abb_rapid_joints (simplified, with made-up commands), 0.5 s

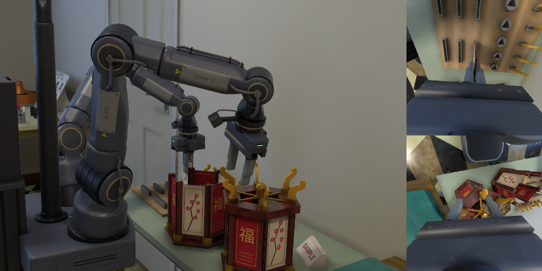R joints -18 -1 -51 93 -3 86 -32, 321 -407 292, 1 29 -96, 1 96 30, 56. L joints 9 37 27 98 -41 61 -52, 476 154 129, 0 0 -100, 100 -1 0, 3. Torso joints 447. Base. Camera -312 -1381 642, 47 85 -22, 88 -48 2
T_ROB_R: MoveAbsJ [-18.0,-0.9,-50.5,92.7,-2.9,85.9,-31.9], v10, fine, tool0;
T_ROB_R: g_MoveTo 56.2;
T_ROB_L: MoveAbsJ [9.1,36.6,27.1,97.8,-40.9,61.4,-52.3], v10, fine, tool0;
T_ROB_L: g_MoveTo 3.2;
Set_torso [447.1];
Set_base [0.0,0.0,0.0];

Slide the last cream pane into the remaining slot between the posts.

T_ROB_L: MoveAbsJ [3.4,29.8,28.0,94.9,-34.1,70.4,-41.7], v200, fine, tool0;
T_ROB_L: g_MoveTo 0.2;
Set_base [0.0,-0.1,0.0];
